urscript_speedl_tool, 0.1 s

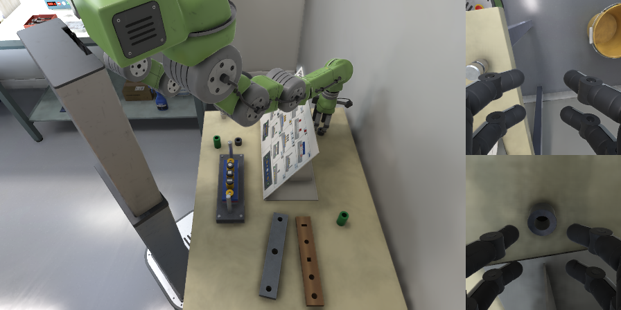R 299 873 869, -9 100 1, -20 -1 -98, 40, tips 18 -28 147, 18 28 147, -18 28 147, -18 -28 147. L -85 778 1091, 0 100 0, 17 0 99, 33, tips 19 25 147, 18 -24 146, -18 -24 147, -18 24 146. Base. Camera 927, -4 77 64, 100 5 0

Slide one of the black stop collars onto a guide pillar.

speedl(in_tool([0.003, -0.001, 0.017, 0.00, 0.00, 0.00]), a=5) # right
rq_move(173) # right
set_thumb([0.000, 0.000, 0.000]) # right
set_index([0.000, 0.000, 0.000]) # right
set_middle([0.000, 0.000, 0.000]) # right
set_ring([0.000, 0.000, 0.000]) # right
speedl(in_tool([0.000, 0.000, 0.000, 0.00, 0.00, 0.00]), a=5) # left
rq_move(188) # left
set_thumb([0.000, 0.000, 0.000]) # left
set_index([0.000, 0.000, 0.000]) # left
set_middle([0.000, 0.000, 0.000]) # left
set_ring([0.000, 0.000, 0.000]) # left
set_base([0.000, 0.000, 0.00])
